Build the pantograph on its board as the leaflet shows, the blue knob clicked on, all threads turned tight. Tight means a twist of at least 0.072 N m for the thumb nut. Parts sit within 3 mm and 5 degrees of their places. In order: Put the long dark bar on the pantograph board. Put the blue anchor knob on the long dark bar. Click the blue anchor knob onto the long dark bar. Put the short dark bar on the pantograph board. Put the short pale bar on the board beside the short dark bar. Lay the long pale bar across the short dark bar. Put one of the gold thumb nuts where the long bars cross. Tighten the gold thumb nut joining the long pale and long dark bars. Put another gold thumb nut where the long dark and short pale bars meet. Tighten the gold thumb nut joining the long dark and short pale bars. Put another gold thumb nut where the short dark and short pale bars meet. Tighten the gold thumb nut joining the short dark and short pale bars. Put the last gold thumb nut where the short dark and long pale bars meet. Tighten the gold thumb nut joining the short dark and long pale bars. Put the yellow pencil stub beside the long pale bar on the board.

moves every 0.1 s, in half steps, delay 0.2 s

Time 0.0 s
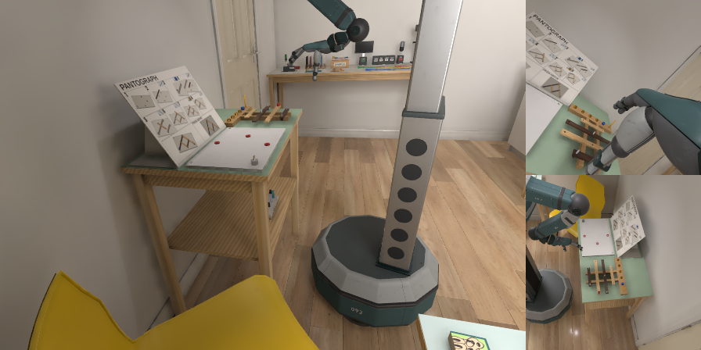C527 R536536543457588519424453545096t515488623i521606624m504606625e526440553

hold
B500500502
B500500506
B500500512
B500500518
B501500525
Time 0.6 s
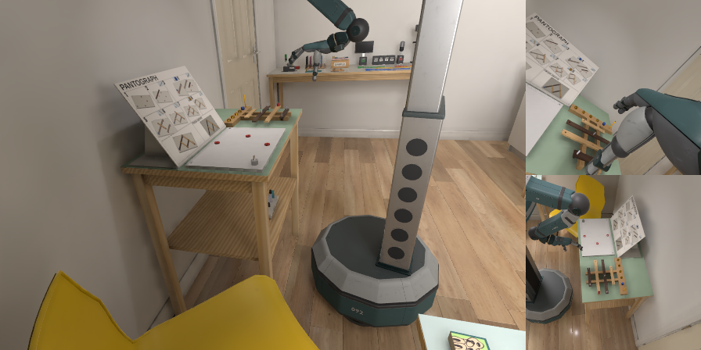C527 R535536541457588518422453543096t515488623i521606624m504606625e526440552

B501500531
B501500536
B501500541
B501500546
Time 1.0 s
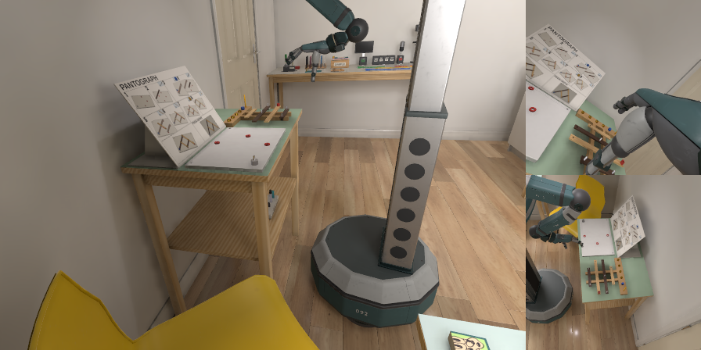C527 R532536535456588515419454536096t515488623i521606624m504606625e522440544

B501500552
B501500557
R500500497 B501500561
B501500565
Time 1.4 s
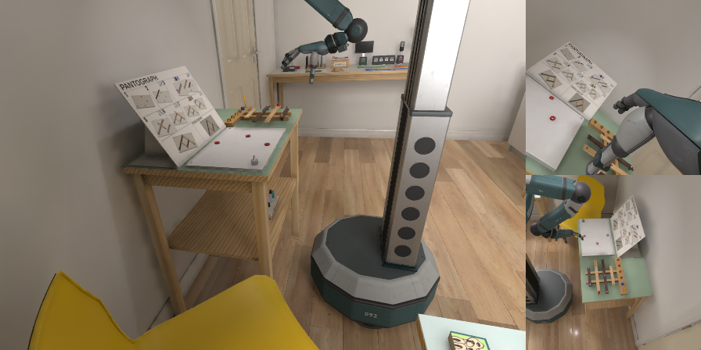C527 R529536523454588508415454524096t515488623i521606624m504606625e517440530

B502500570
R500500500500500500500 B502500573
B502500576
B501500578
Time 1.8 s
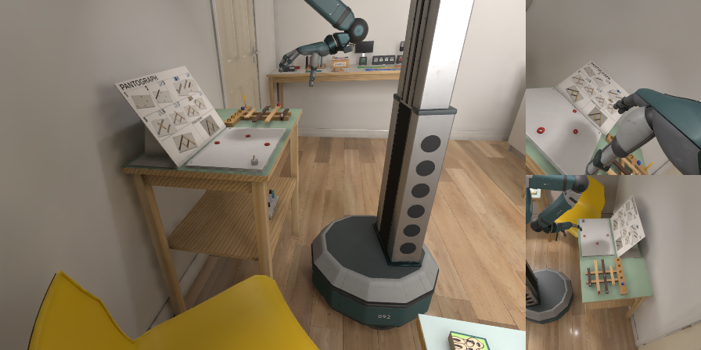C527 R526536503453588497411454503096t515488623i521606624m504606625e513440510

B501500582
B502500584
B502500585
B502500586
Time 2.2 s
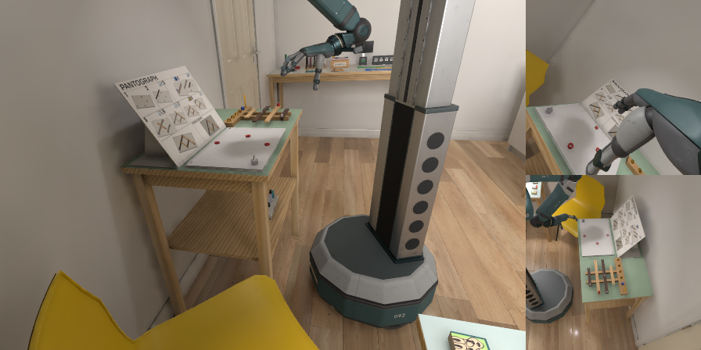C527 R529536484455588487413453485096t515488623i521606624m504606625e515440486

B502500587
B502500588
B502500589
B502500588
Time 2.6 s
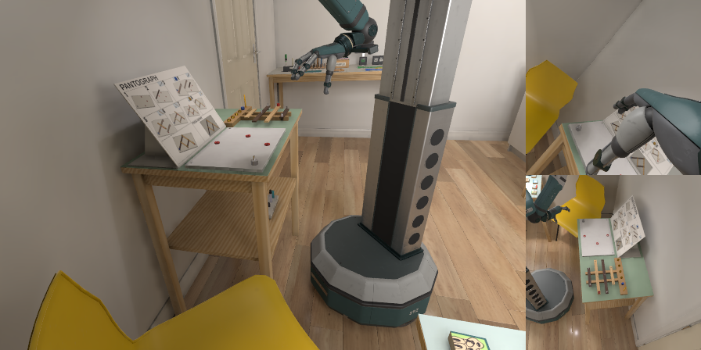C527 R536536464460588476420454463096t515488623i521606624m504606625e523440462

B502500586
B502500585
B502500583
B501500580
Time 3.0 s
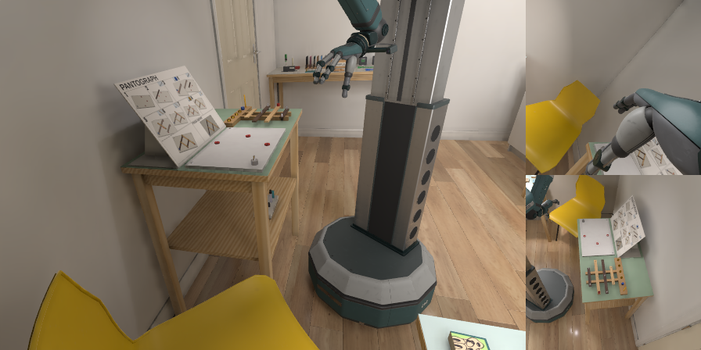C527 R551536444468588466433454442096t515488623i521606624m504606625e536440440

B501500577
B502500575
B502500572
B502500568
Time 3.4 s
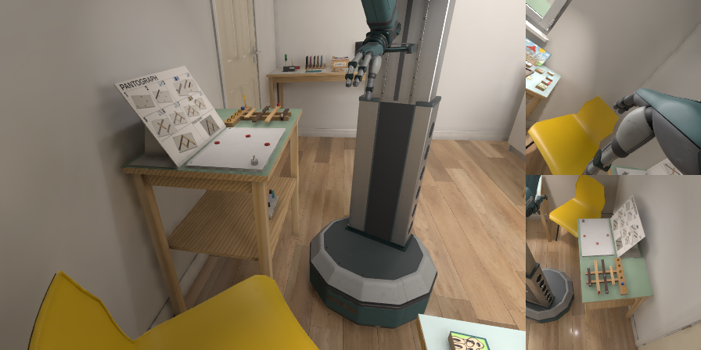C527 R564536433476588460447453429096t515488623i521606624m504606625e553440424

B501500564
B501500560
B501500555
B501500549
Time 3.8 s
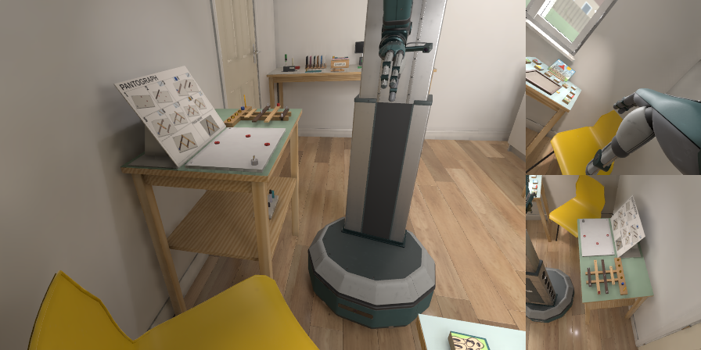C527 R579536425484588456461454420096t515488623i521606624m504606625e570440414

B501500544
B501500539
B501500534
B501500528
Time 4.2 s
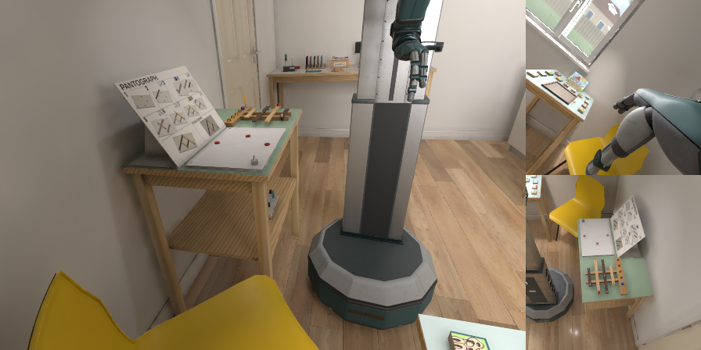C527 R590536421490588454472454416096t515488623i521606624m504606625e582440409

B501500522
R497500500 B500500516
B500500510
hold
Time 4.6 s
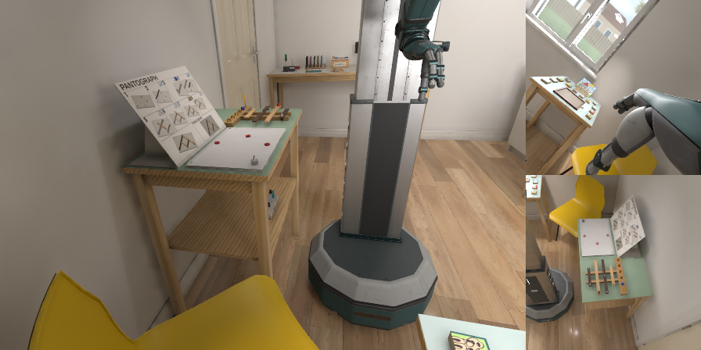C527 R596536419493588454478454414096t515488623i521606624m504606625e588440407

R500500500500500500500
hold
hold
hold
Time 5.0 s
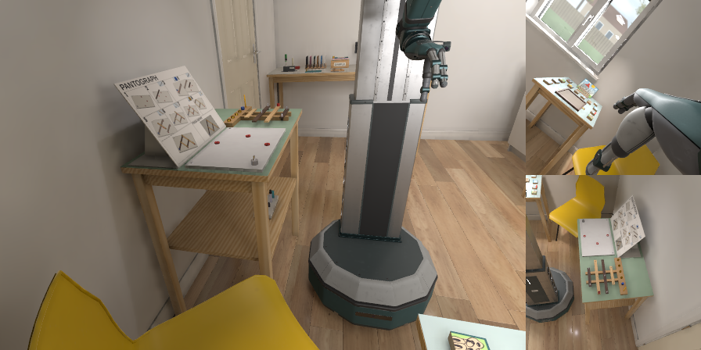C527 R596536419493588454479454414096t515488623i521606624m504606625e589440407

R473500488503510500500t500511501i500489501m500488500
R445502473506518499500
R420502462507524498500t500512501i500487501m500488500
R405500461510528498500t500512500i500489500m500488500
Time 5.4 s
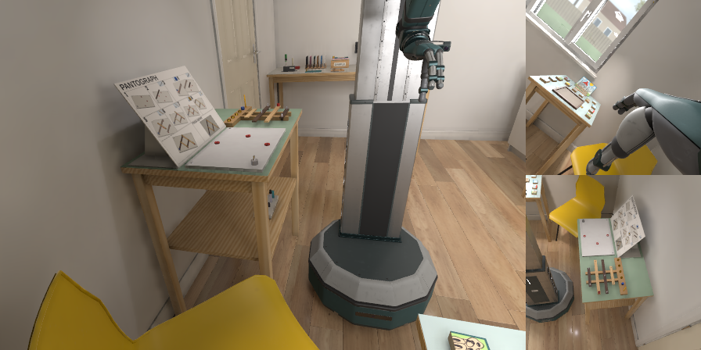C527 R590536416491589456473455415086t515496624i521597626m504598625e584436408

R396496466510528498500t500512500i500489500m500488500
R394492472510528498500t500512500i500490500m500488500
R392490481508528496500t500512500i500489500m500488500
R388486488508528496500t500511500i500489500m500488500
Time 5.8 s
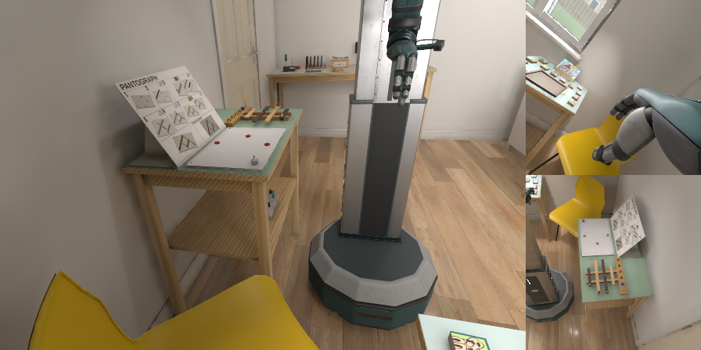C527 R570536409485592465455462419059t515509624i521584626m504584625e567421414

R388482498508526496500t500510500i500494500m500495500
R388478506508526496500t500502500i500494500m500495500
R391474516508526496500t500502500
R392472525507526495500m500498500
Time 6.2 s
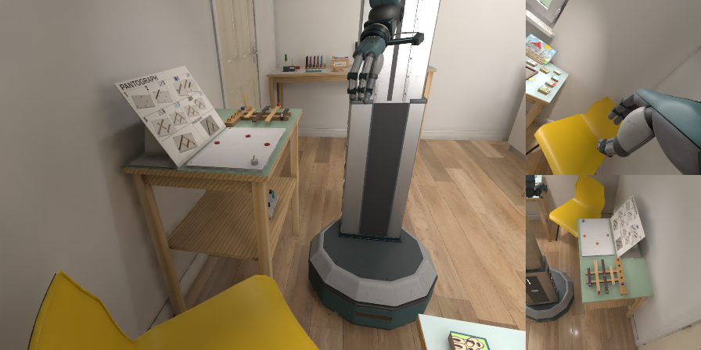C527 R546532408482595473439468428039t515520625i521574626m504574625e554407425

R396470531507526495500t500507499i500495499m500497499
R399468538507524495500t500503499i500498499m500499499
R402466546507524495500t500501500i500501500m500499500
R405464552505524497500
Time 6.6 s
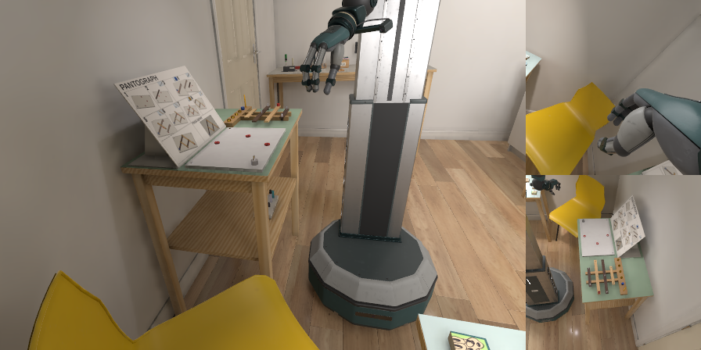C527 R524526414481596481425474439031t515524624i521569625m504571625e546395438

R410462558504524495500m500501501
R414462564504524495500
R419460570504522495500
R423460574505522494500
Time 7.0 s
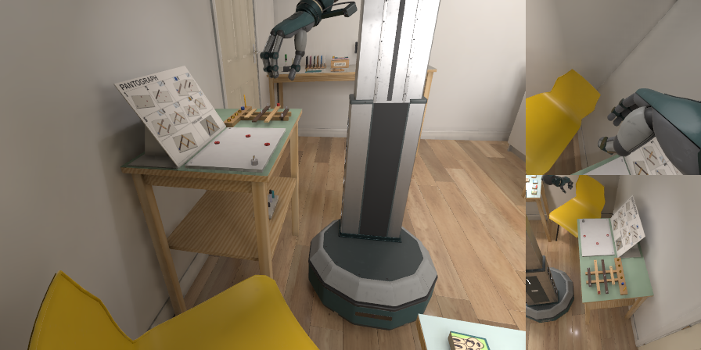C527 R505519425482598487415478452034t515522624i521572626m504571626e541385451

R429458579504522495500
R434458583504522495500
R439456587502522494500
R443456591502522494500
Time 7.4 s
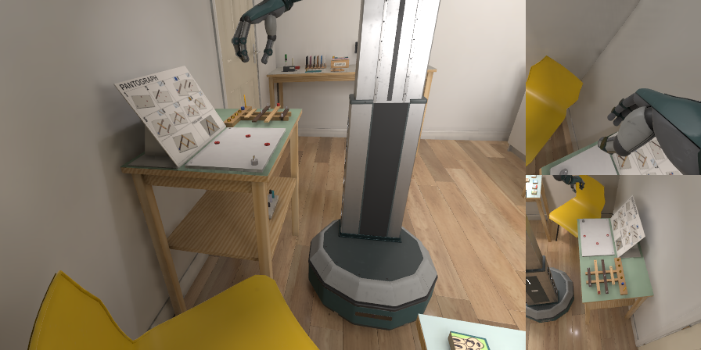C527 R488509443485599493407484468034t515522624i521572626m504572626e541377465

R451456594502522494500
R457456596502522494500
R463456599501522496500
R468456601501522496500
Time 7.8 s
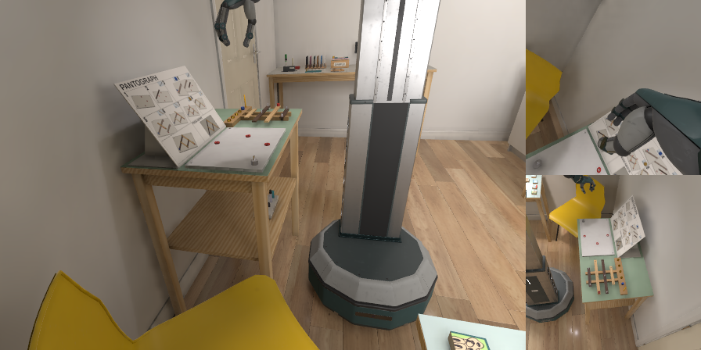C527 R479501460488599496402488482034t515522624i521572626m504572626e543369477

R474456603502522494500
R479456604502520494500
R485456607501520496500
R492458607501522496500
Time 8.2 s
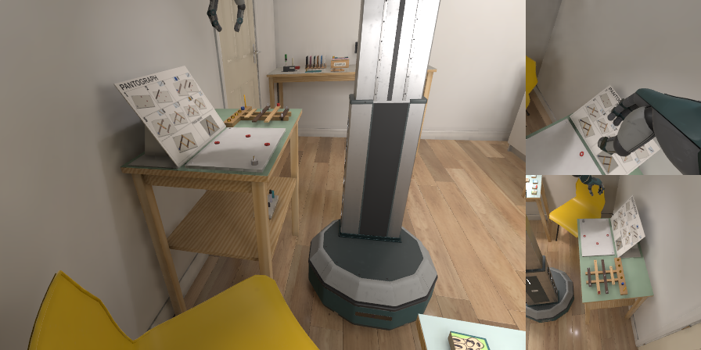C527 R474491481492600499400492498034t515522624i521572626m504572626e548363488

R497458607501522496500
R502458608501522496500
R509460609501522496500
R515462608501522496500
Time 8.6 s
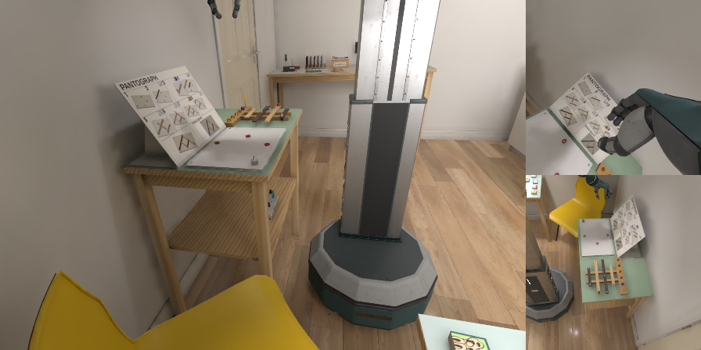C527 R473482503495600500401495514034t515522624i521572626m504572626e554359496

R520464607501522496500
R526466607500522497500
R530468602500522497500
R531472598500520497500
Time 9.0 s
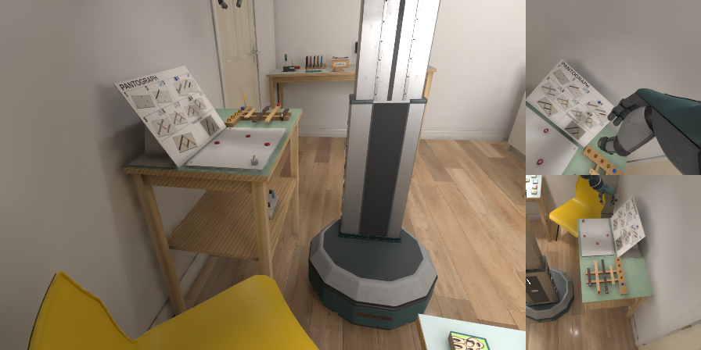C527 R476475525498600500405498530034t515522624i521572626m504572626e560355503

R525476583500516497500
R520482563500512497500
R512490536
R506496515500502500500
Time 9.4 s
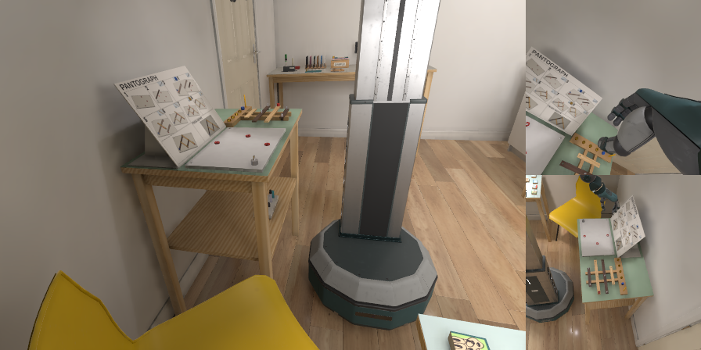C527 R481469541500600499409500541034t515522624i521572626m504572626e565353508

hold
hold
hold
R500504500
R500510500500500500500e500510500
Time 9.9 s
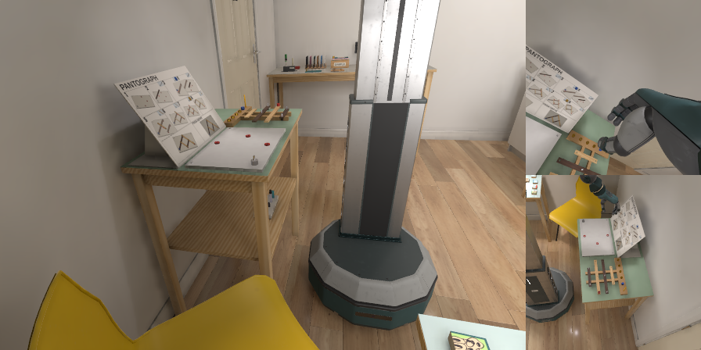C527 R482469543500600500409500542034t515522624i521572626m504572626e566353509

R500516500e500518500
R500522500e501524498
R500528500e500530500
R500536500e500536500
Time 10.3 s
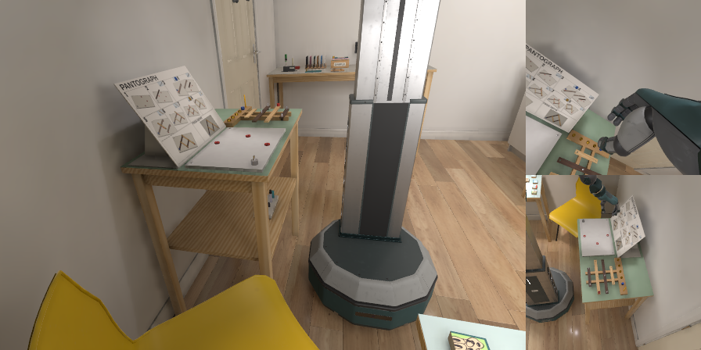C527 R482472543500600500409500542034t515522624i521572626m504572626e565356509

R500540500e500540500
R500546500e497544500
R500552500e495546503
R500550500e496544502
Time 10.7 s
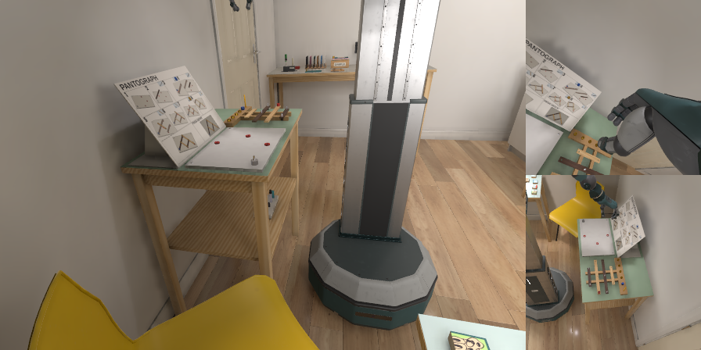C527 R482480543500600500409500542034t515522624i521572626m504572626e565365509

R500546500e497544500
R501540498e501542498
R501540498e501542498
R500540500e500542500
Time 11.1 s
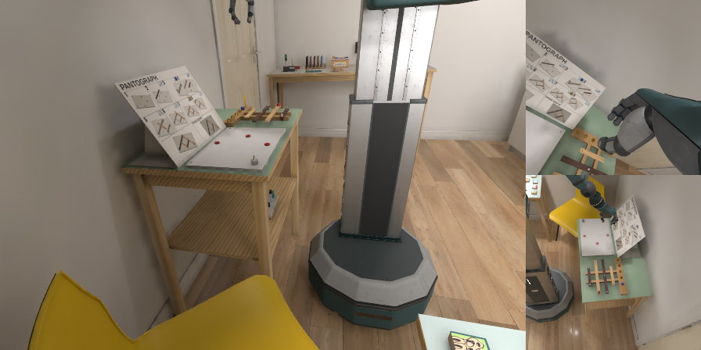C527 R482490543500600500409500542034t515522624i521572626m504572626e564374509

R500542500e500542500
R500544500e500542500
R500542500e500542500
R500542500e500542500
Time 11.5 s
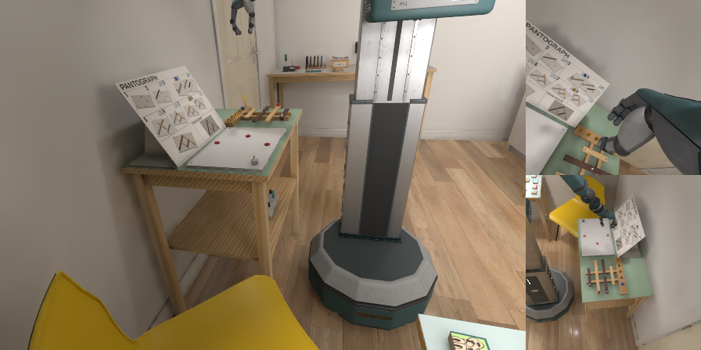C527 R482499543500600500409500542034t515522624i521572626m504572626e564383509

R500540500e500542500
R500540500e501542498
R500542500e500542500
R500542500e500542500
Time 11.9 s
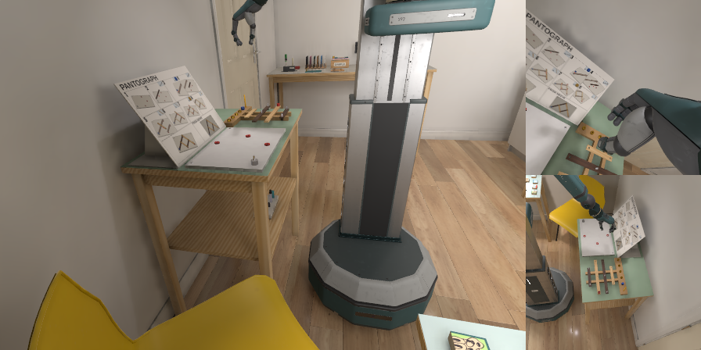C527 R482508543500600500409500542034t515522624i521572626m504572626e565392509

R500542500e500542500
R500540500e501542498
R500542500e500542500
R500542500e500542500
